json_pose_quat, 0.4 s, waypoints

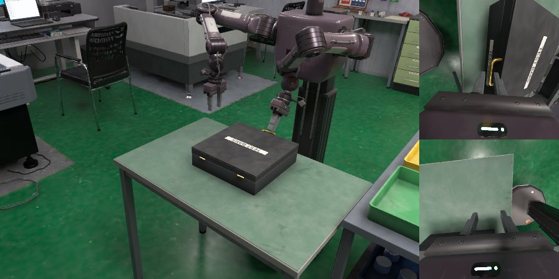R 378 -277 129, 0 0 -100, -100 0 0, 52. L 322 10 93, 53 -1 -85, 85 3 53, 19. Base. Camera 1538 732 797, -65 -58 -48, -67 74 1
{"right": {"position": [0.378, -0.277, 0.129], "rotation": [0.001, -0.706, 0.708, -0.001], "gripper": 0.052}, "left": {"position": [0.322, 0.010, 0.093], "rotation": [0.200, 0.671, 0.688, 0.190], "gripper": 0.019}, "base": [0.000, 0.000, 0.000]}

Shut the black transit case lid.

{"right": {"position": [0.379, -0.276, 0.129], "rotation": [0.000, -0.707, 0.708, -0.002]}, "left": {"position": [0.319, 0.013, 0.113], "rotation": [0.172, 0.677, 0.695, 0.167], "gripper": 0.029}}
